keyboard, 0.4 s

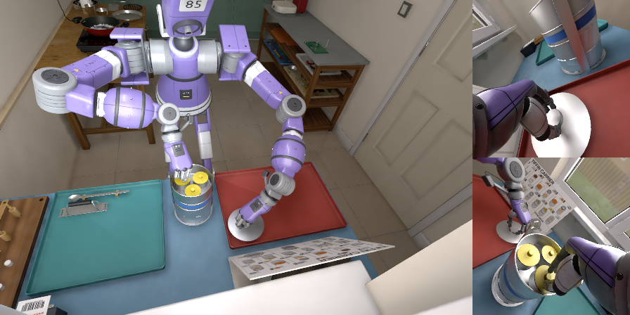R -119 684 529, -9 99 -5, 51 0 -86, 9, tips 14 29 124, 16 60 126, 7 45 63, -10 43 56. L 126 846 458, 0 100 0, 85 0 52, 33, tips 15 -22 124, 24 -70 125, 6 -70 125, -10 -42 57. Base. Camera 879, 7 73 68, 99 -10 0

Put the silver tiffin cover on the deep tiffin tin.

R> a1 r11 z8 thumb 1 -4 0 index 0 7 0 middle 0 -2 7 ring 0 -1 7 L> a1 r13 x15 ring 0 -1 -1
